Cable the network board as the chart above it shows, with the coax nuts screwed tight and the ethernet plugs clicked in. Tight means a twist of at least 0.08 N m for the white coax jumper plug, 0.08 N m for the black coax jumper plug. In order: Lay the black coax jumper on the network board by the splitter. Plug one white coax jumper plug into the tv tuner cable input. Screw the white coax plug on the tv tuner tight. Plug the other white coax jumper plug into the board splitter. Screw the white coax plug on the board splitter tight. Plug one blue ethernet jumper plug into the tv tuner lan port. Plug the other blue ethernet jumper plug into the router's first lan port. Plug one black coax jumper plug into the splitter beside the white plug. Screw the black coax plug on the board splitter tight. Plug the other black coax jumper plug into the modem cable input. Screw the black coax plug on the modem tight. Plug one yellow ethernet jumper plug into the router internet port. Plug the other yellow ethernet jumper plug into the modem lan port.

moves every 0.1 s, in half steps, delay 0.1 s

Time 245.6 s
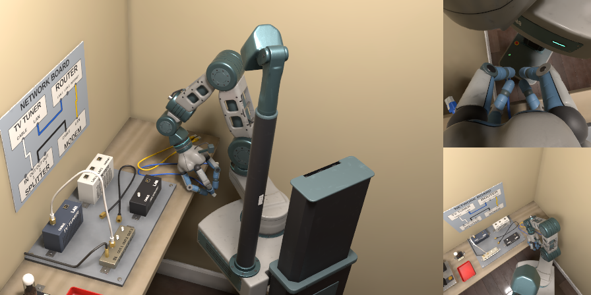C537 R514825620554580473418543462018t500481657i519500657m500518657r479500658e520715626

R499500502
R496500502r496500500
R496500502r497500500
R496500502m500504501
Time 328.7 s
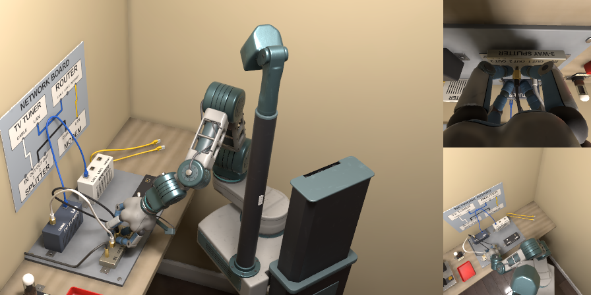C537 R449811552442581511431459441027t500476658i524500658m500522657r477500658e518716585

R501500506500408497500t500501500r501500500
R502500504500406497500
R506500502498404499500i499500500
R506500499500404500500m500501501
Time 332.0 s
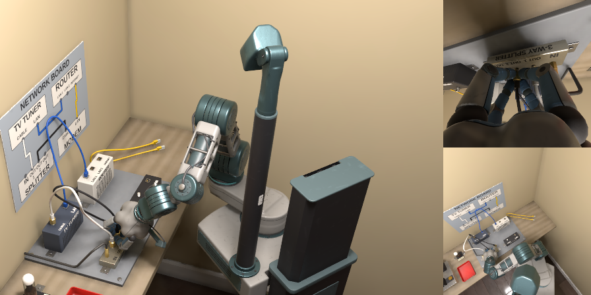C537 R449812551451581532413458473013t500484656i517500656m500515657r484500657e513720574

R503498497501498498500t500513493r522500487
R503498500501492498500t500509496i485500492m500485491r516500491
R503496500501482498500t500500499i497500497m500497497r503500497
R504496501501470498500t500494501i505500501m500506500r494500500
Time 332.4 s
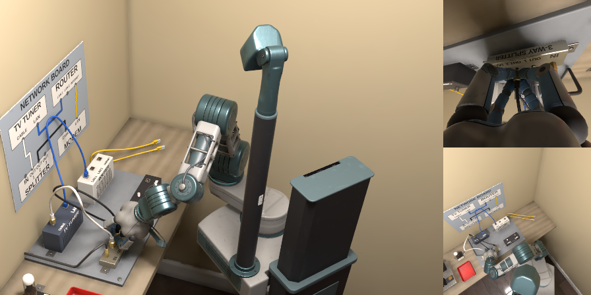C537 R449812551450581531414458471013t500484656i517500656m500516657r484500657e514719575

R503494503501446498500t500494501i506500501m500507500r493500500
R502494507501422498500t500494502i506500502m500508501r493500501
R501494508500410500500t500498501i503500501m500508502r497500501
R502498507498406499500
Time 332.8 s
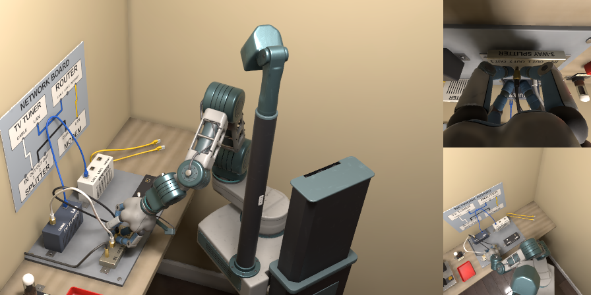C537 R449811551444581516426459446022t500478657i521500657m500519656r478500657e519715587

R502500504500406497500m500505501
R503500503500406497500
R503500503500406500500
R495498506499406502500m500503501
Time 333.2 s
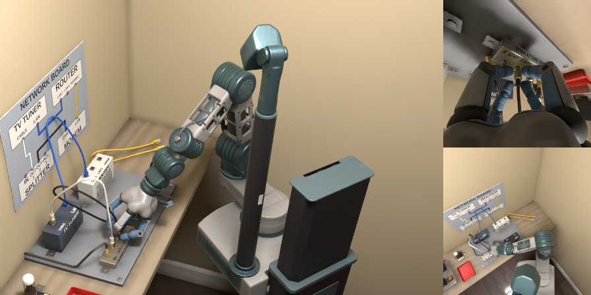C537 R449811552449582473483459410027t500477658i524500658m500524657r477500658e525712605

R489502507498406499500m500501501
R489506507498412499500m500498500
R495508506500444500500m500497500
hold
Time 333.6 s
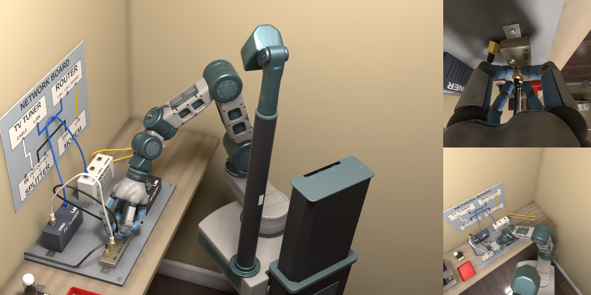C537 R449811552473581448536459416030t500477658i524500658m500526658r477500658e515715609

R502500501500496500500
hold
hold
hold
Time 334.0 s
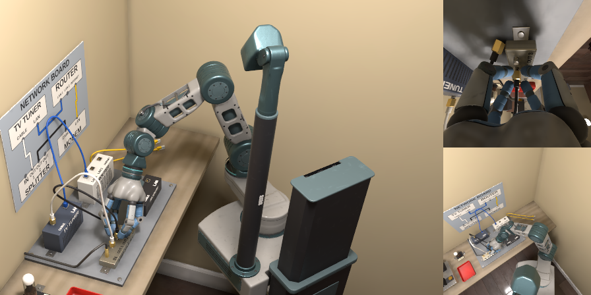C537 R448811553482581444550459424027t500477658i524500658m500523658r477500658e512716610

hold
R500502500500502500500t500506500i494500500m500494500r505500500
R501502498500506500500
R501500498500508500500t500506500i494500500m500494500r506500500
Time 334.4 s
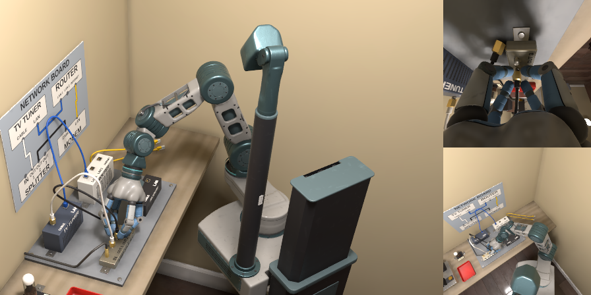C537 R448811553482581445550459424025t500478658i522500658m500522658r477500658e512716610

R500498500500510500500t500501500i494500500m500494500r506500500
R503498500500520500500t500502499i498500499m500498499r501500499
R504500498500534500500t500508496i489500494m500490495r509500495
R505500497500558500500t500514493i481500489m500482489r517500490
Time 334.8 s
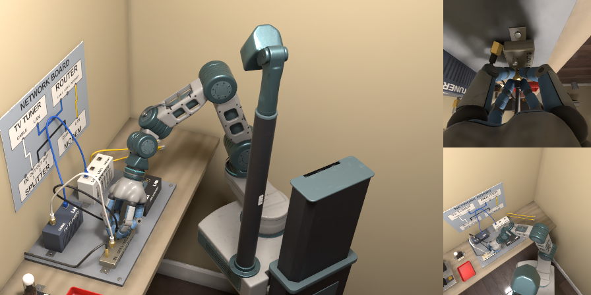C537 R448811553477581447542459419016t500482658i518500659m500517658r483500658e515715610

R507500495501578498500t500517490i476500485m500476485r523500486
R508500494500588500500t500516491i477500486m500477486r522500487
R506500492500590500500
R505500491500590500500t500515492e497504448
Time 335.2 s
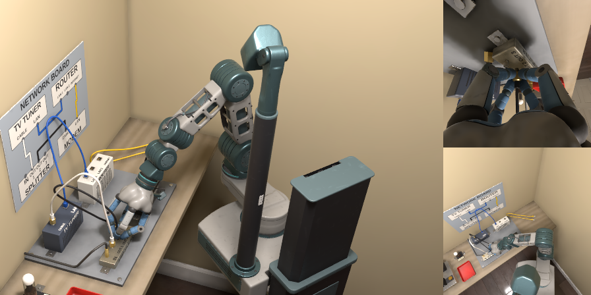C537 R449812552453581465496459409012t500484657i516500657m500515657r484500656e524712606

R505498491500590500500r521500488
R502498491499590502500
R501498490500590500500
R499498492500590500500
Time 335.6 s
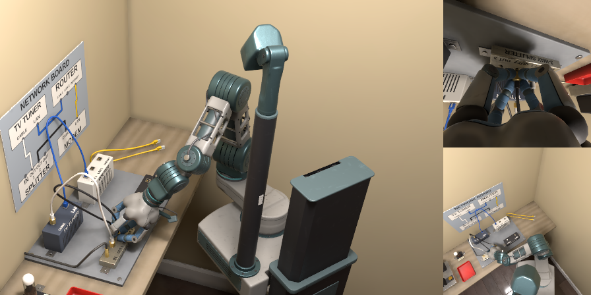C537 R449812552442581501441459430012t500484657i516500657m500515657r484500656e521714592

R499498492500586500500
R499498494500556500500
R501498496
hold
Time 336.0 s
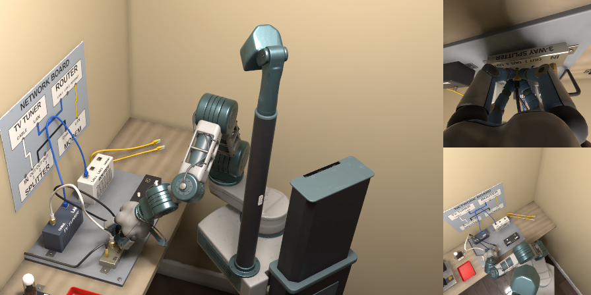C537 R449812551451581532414459471012t500484657i516500657m500515657r484500656e513719574

hold
R501498498500498500500t500513493i480500488m500480488r519500489
R503498500498494499500t500505497i490500494m500491494r509500495
R503496500500484497500t500496500i503500499m500503499r497500500
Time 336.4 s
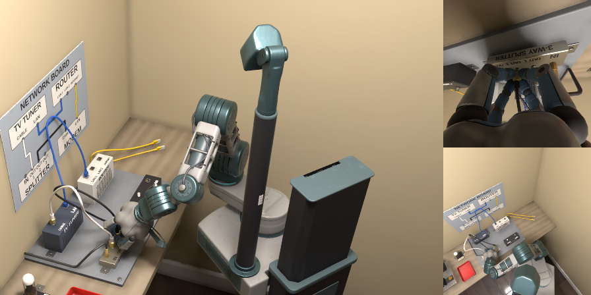C537 R449812551450581532414458472012t500484657i516500657m500515657r484500656e513719574

R503494500501470498500t500493501i507500501m500507501r493500501
R503492503501446498500t500493501i507500501m500508501r492500501
R502494507501422498500t500496501m500509501r494500501
R501496511500410500500t500499500i502500500m500508501r498500500
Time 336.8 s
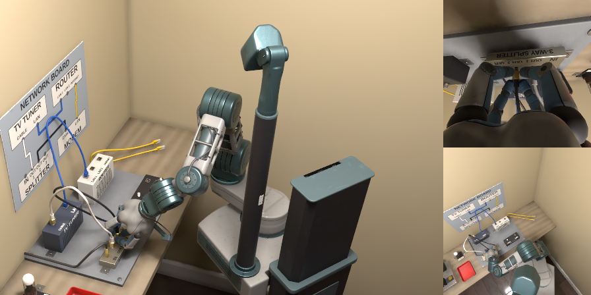C537 R449811551445581520422459452022t500478658i521500657m500519657r479500657e517716582

R502498507498408499500m500506501
R502500504500408497500
R503500503501406498500
R504500501500404500500
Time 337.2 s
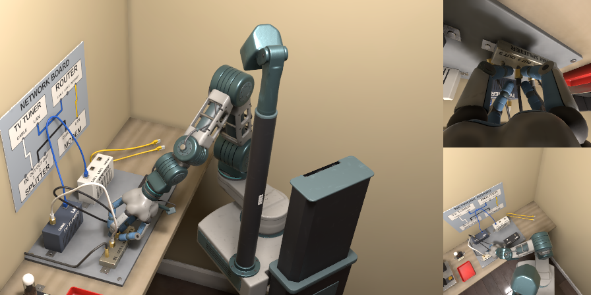C537 R448811553445581482467459415029t500477658i523500657m500525658r477500657e524712602

R496500505500406500500m500503501
R489502507498406499500m500500501
R489506507498412499500m500497500
R494506508500444500500
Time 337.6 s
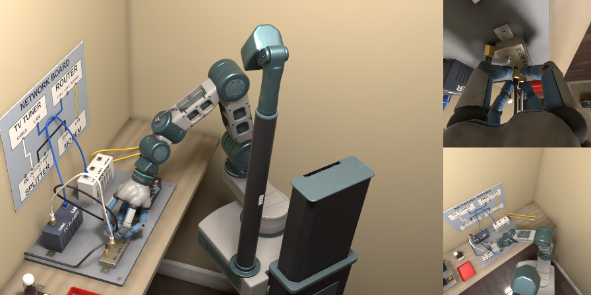C537 R449811552469581451529459414030t500477657i523500657m500526658r477500657e519714609

R498506506500478500500
R502502501
hold
hold
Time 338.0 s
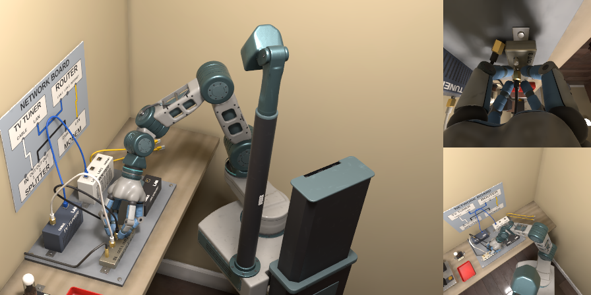C537 R448811553482581445550459424028t500477657i523500657m500523658r477500657e512716610

hold
R500500500500502500500t500505500i490500500m500494500r510500500
R500500500500504500500
R501500498500508500500t500505500i495500500m500494500r505500500
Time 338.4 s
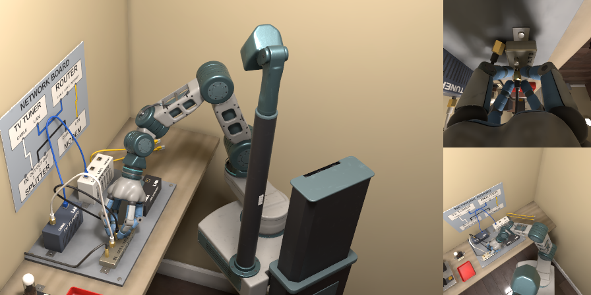C537 R448811553481581445549459423023t500479658i519500658m500521658r481500658e512716610

R501500498500510500500i501500500m500494500
R501500498500520500500t500506497i490500495m500492496r509500495
R503500497500536500500t500511494i481500490m500484491r519500490
R505500497500558500500t500511494i481500490m500484490
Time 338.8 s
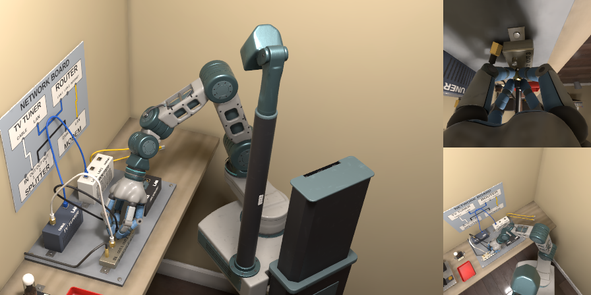C537 R448812553475581447539459418016t500482657i517500657m500517658r484500657e514715610

R507500495500578500500t500511494i481500490m500483490r518500490
R508500494500588500500t500512494i479500488m500481489r520500489
R506500492500590500500t500513493i477500487m500479487r522500487
R505500491500590500500t500514493i476500486m500478487r523500486e495504449
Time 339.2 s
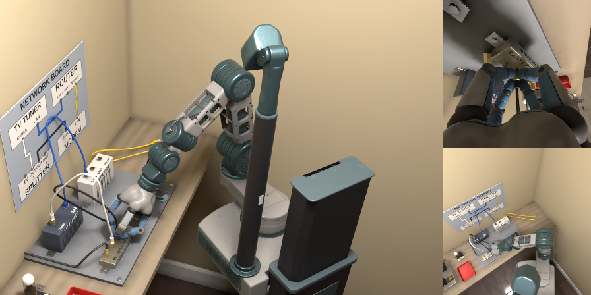C537 R449812552451581469489459410014t500483657i516500657m500516657r485500657e524712606

R505500491500590500500
R502498491500590500500
R501498490500590500500
R499498492499590502500
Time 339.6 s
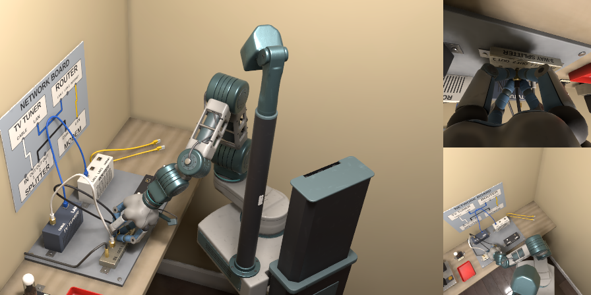C537 R449812552442581506436459435014t500483657i515500657m500516657r485500657e521714592

R499500492499586502500
R499500494500556500500
R501498496501522498500
hold
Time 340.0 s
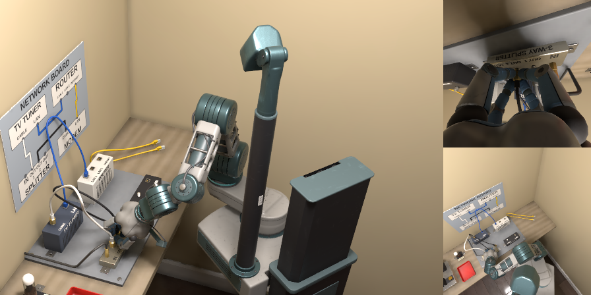C537 R449812551451581532414458472014t500483657i516500657m500516657r485500657e513719574

hold
R501498498500498497500
R503498500500494497500t500509495i484500491m500484491r516500491
R503496500500484500500t500501499i497500497m500497497r503500497
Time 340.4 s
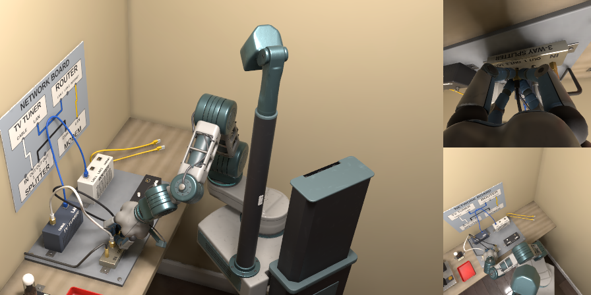C537 R449812551451581532413458472014t500483657i516500657m500516657r485500657e513719574

R504496501500470500500t500495501i506500500m500506500r494500500
R505494504501444498500t500494501i507500501m500507501r492500501
R502494507501422498500i508500501m500509501r492500501
R501496508501410498500t500498500i504500500m500508501r496500500
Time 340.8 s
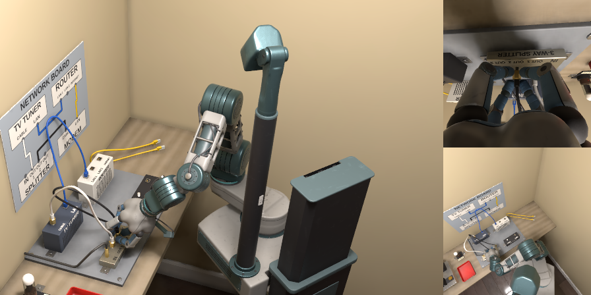C537 R449811551443581515426459446023t500478657i521500657m500519657r479500657e517716582

R501498508500408497500i501500500r499500500
R501500506500408497500m500505501
R503500503498406499500m500503501
R502500501500404500500
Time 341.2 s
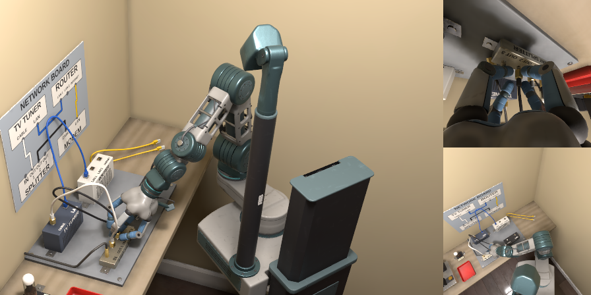C537 R448811553447582477475459412028t500477657i523500657m500524657r476500657e524712602

R493498505500406500500m500503501
R489502507500406500500m500502501
R491506508497412500500m500498500
R494508508498444499500m500497500
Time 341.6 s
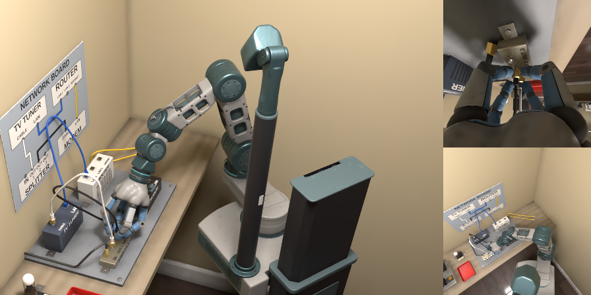C537 R449811552469582451530460413030t500477657i523500657m500526658r477500657e519713608

hold
R502502501500496500500
R502500501
hold
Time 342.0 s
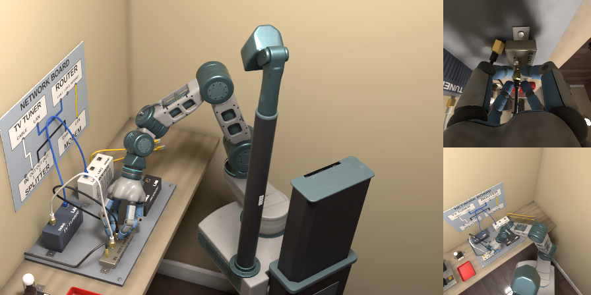C537 R448811553482581444550459424028t500477657i523500657m500524658r477500657e512716610

Rt500505500i495500500m500494499r506500500
R501500498500502500500t500509500r510500500
R501500498500504500500t500505500i495500500m500494500r505500500
R501500498500508500500t500499500i495500500m500495500r505500500
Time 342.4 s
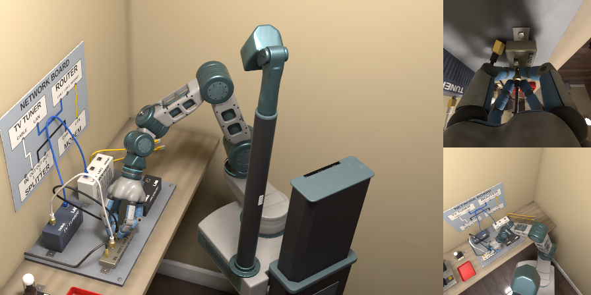C537 R448811553481581445549459423018t500482658i519500658m500519657r482500658e512716610

R501500498500512500500i500500499m500496500r500500499
R501500498500520500500t500506498i494500497m500496498r507500497
R504502498500534500500t500512495i485500492m500487492r516500492
R505502497501558498500t500516492i478500488m500481488r522500487
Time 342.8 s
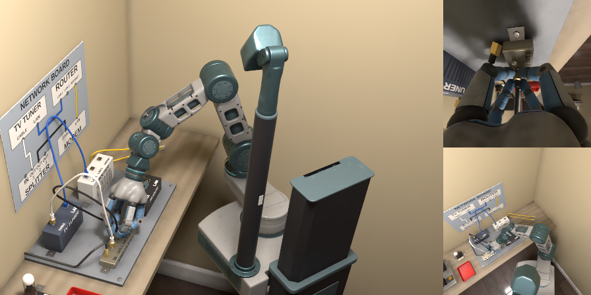C537 R448811553475581447540459418015t500482657i519500657m500516657r483500658e514715609

R507502495501578498500i478500488m500480488r522500487
R508502494500588500500t500515492i477500486m500479487r524500485
R506502492500590500500
R505500491500590500500i477500487
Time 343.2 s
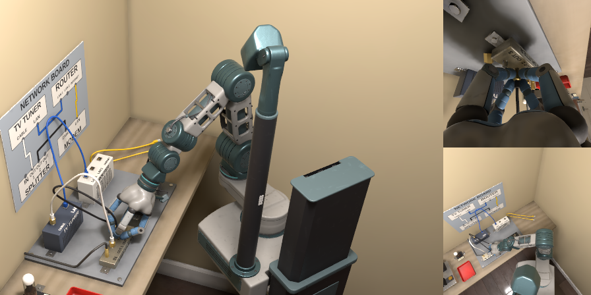C537 R449812552451581469489459410012t500484657i517500657m500515656r484500657e524712606

R505500491500590500500r524500486e479510428
R503500490500590500500
R501500490499590502500
R499500492500590500500
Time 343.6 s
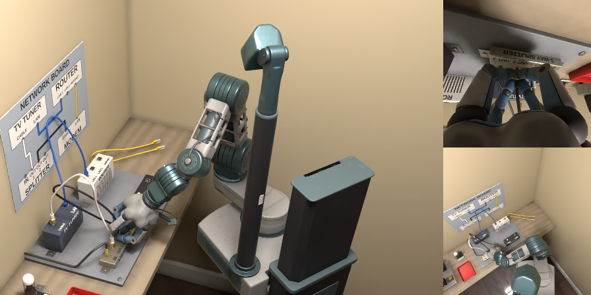C537 R449812552442581506436459435012t500484657i517500657m500515656r484500657e520713592

R499500492500586500500
R501500493500556500500
R501500496500522500500
hold
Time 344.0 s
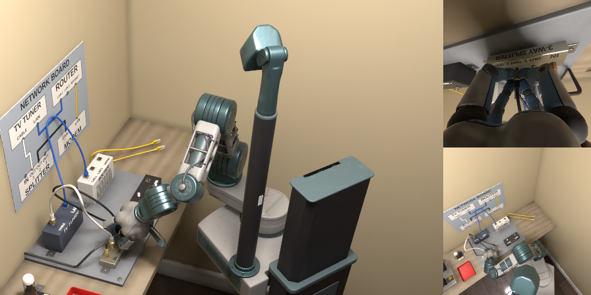C537 R449812551451581532414458472012t500484657i517500657m500515656r484500657e513718574

hold
R501500498500498497500i478500487m500480488r523500486
R501498498500492497500t500509495i485500491m500487492r516500491
R503498500501484498500t500499499i497500498m500499498r502500497
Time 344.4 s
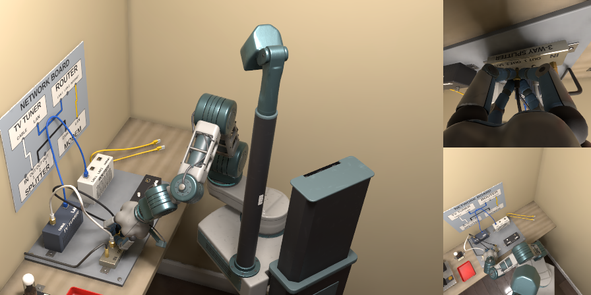C537 R449811551451581532414458472012t500484657i517500657m500515656r484500657e513719574

R503496500500470500500t500494501i505500500m500507501r494500500
R503494503500446500500t500493501i506500500m500508501r493500500
R502494507501422498500t500494501i506500501m500509502r493500501
R501496508501410498500t500498501i503500501m500508502r496500501
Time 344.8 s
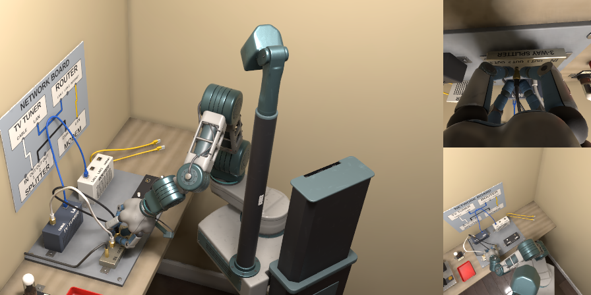C537 R449811551443581515426458447023t500478657i521500657m500519656r479500657e517716582

R502498507500408497500m500506501r499500500
R502500507500406497500t500501500m500505501
R503500503498406499500
R503500503500404500500m500503501
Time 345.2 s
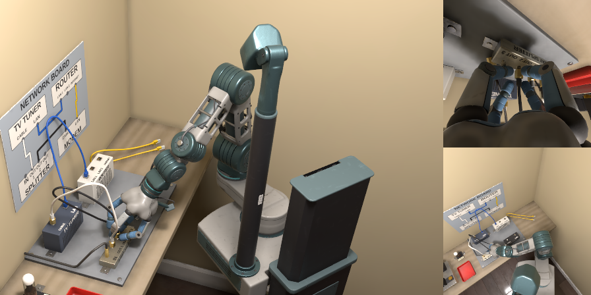C537 R448811553447582477475459412027t500478658i524500658m500524657r477500657e524712602

R493498505500406500500m500503501
R489502507498406499500m500501501
R491506508498412499500m500498500
R495506506499444502500m500497499
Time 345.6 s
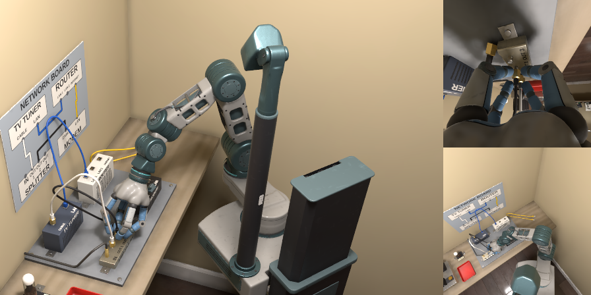C537 R449811552473581449536459416030t500477658i523500658m500526658r477500657e519713608

Rm500497499
R502502501500496500500
hold
hold
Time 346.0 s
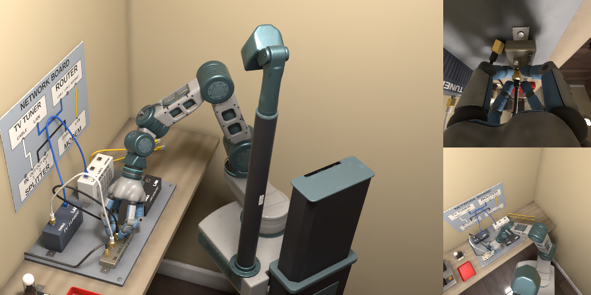C537 R448811553482581444550459424027t500477658i523500658m500524657r477500657e512716610

hold
hold
R501500498500502500500t500505500i495500500m500495500r510500500
R501500498500504500500
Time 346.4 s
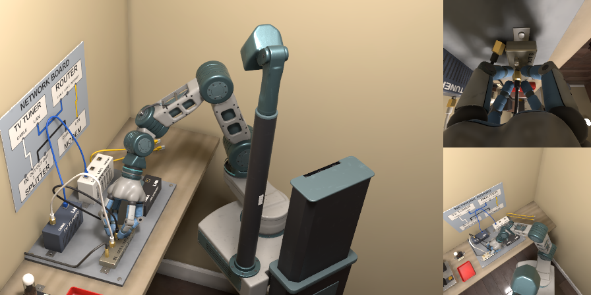C537 R448811553482581444550459424027t500477658i523500658m500523657r477500657e511716610

R500500500500508500500t500506500i495500500m500495500r505500500
R500500500500512500500t500501500i494500500m500495500
R503500500500520500500i494500500m500495500
R504500498500534500500t500504498i495500497m500496498r506500497
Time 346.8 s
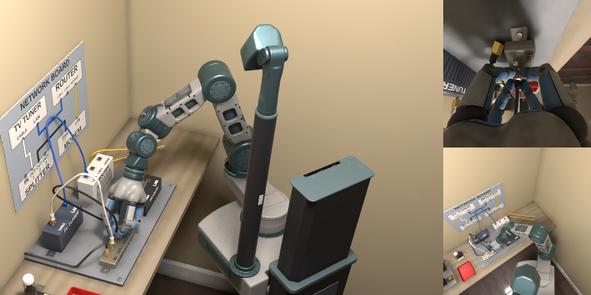C537 R448811553479581445546459421017t500482658i519500658m500518658r483500658e513715610

R504500495501558498500t500511495i488500493m500488493r516500492
R505502494501578498500t500516492i480500488m500481488r523500488
R508500494500588500500t500516491i477500486m500478486r524500486
R506500492500590500500m500479487
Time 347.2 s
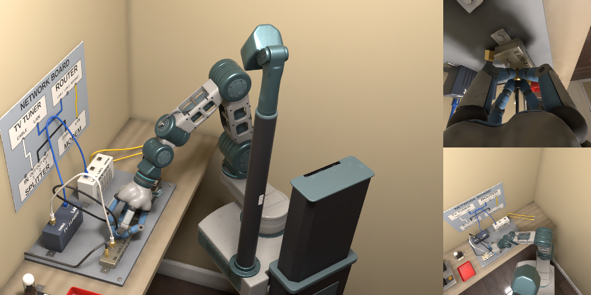C537 R449812553457582462504459409013t500484657i516500657m500516657r485500657e522712607

R505500491500590500500t500515492
R503498490500590500500e478510430
R503498490500590500500
R501498490499590502500
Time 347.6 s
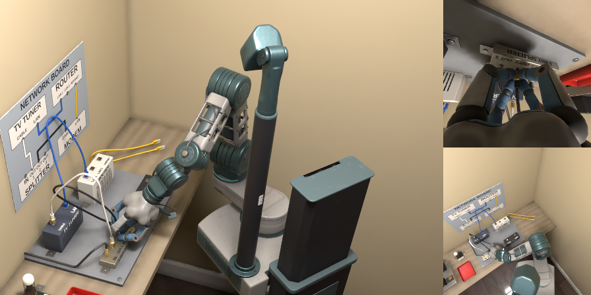C537 R449812552442582497447459426012t500484657i516500657m500515656r485500657e522712597

R499498489500590500500
R498498490500586500500
R499498492500556500500
R501498496
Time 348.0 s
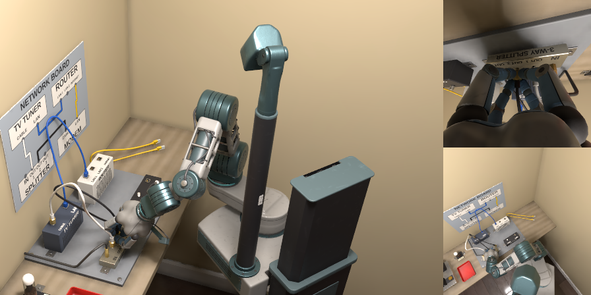C537 R449812551450581531414459470012t500484657i516500657m500515656r485500657e514717576

hold
hold
Rt500510495i485500491m500486492r517500491
Rt500512494i482500490m500483491r519500490
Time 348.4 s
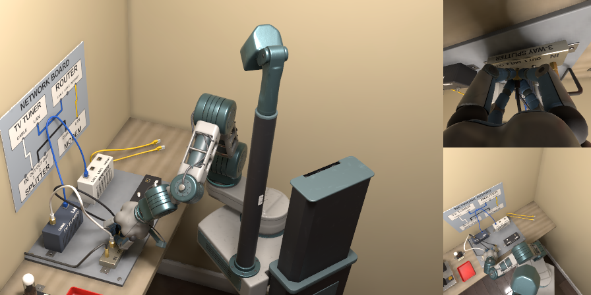C537 R449812551451581532413458473012t500484657i516500657m500516656r485500657e513718573

Rt500510495i484500491m500485492r517500491
R501498498501496498500t500504497i493500495m500494496r507500495
R501498498501488498500t500496500i503500499m500504500r496500499
R503496500498478499500t500493501i506500501m500507501r492500501
R503494503498458499500t500493501i507500501m500508501r492500501
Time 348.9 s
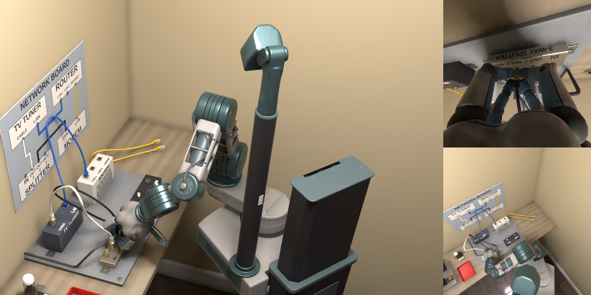C537 R449811551449581529415458467016t500482657i518500656m500517656r483500657e513718574

R501494506501432498500t500496501m500508502
R501496508501414498500t500499500i502500500m500507501r498500500
R501498508501408498500m500506501
R502500507500408497500
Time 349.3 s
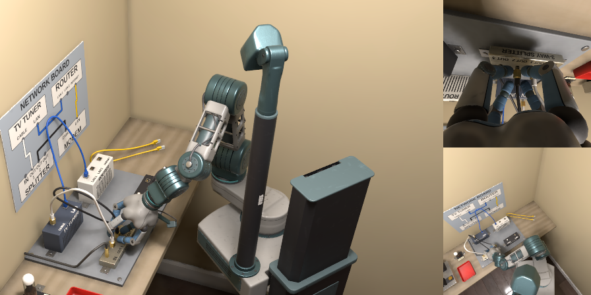C537 R449811552441581501442459430029t500477658i523500657m500524658r476500658e519713590

R503500503500406497500
R507500501498404499500m500500499
R506500499500404500500i498500500m500501500
R492500506499406502500i499500500
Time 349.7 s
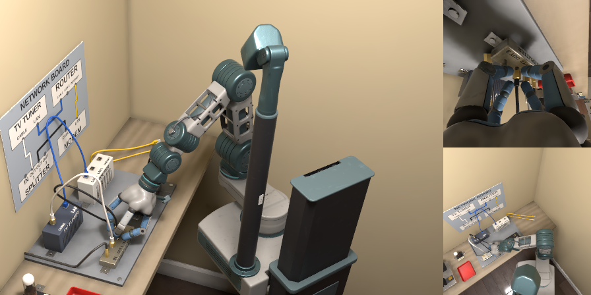C537 R449811552455582464498459409029t500477657i524500657m500525657r477500658e525711606

R488506508500406500500m500498500
R492506509500426500500
R498504506498462499500
hold
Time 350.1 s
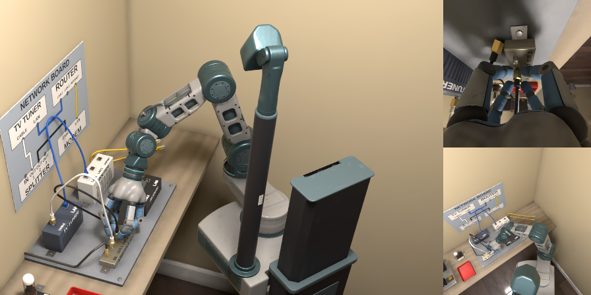C537 R448811552479581446547459421028t500477657i523500657m500524657r477500658e513715609

hold
hold
hold
R500500500500502500500t500505500i495500500m500495500r505500500
R500500500500504500500m500490500
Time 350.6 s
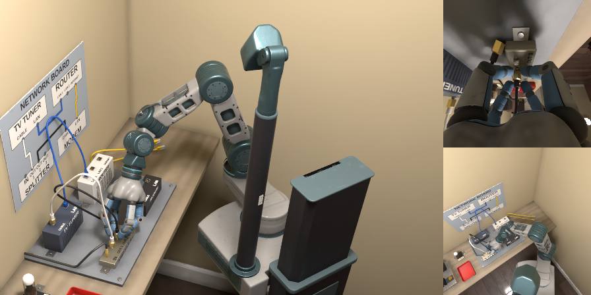C537 R448811553482581444550459424028t500477657i523500657m500523657r477500658e511716610

R501500498500508500500t500505500i495500500m500496500r505500500
R501500498500512500500t500503500i495500500m500495500r505500500
R501500498500520500500t500500499i495500500m500501500r505500500
R503500497500534500500t500504497i495500497m500494497r505500497
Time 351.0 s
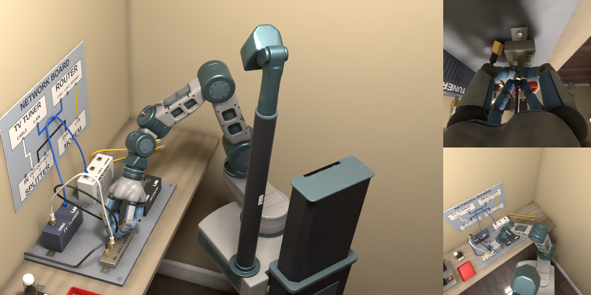C537 R448811553479581445546459421017t500481658i518500658m500518658r482500658e513715610

R505502494500558500500t500511495i486500492m500485492r513500492
R508502494501578498500t500516492i478500486m500477487r520500487
R508502494503588500500i477500486m500477486r521500487
R506502492502590501500i478500487m500477487
